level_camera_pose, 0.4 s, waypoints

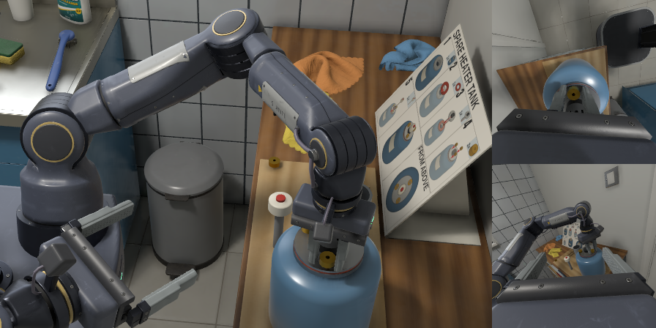R -98 600 538, 70 14 70, 67 21 -71, 110. L 139 790 685, 0 100 0, -92 0 38, 30. Base. Camera 1773, 1 66 75, 100 -2 0
R476650384570514570567521429110 L535698421500600500408500538030 B500500500

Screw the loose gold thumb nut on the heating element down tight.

L535698421500600500412500452030
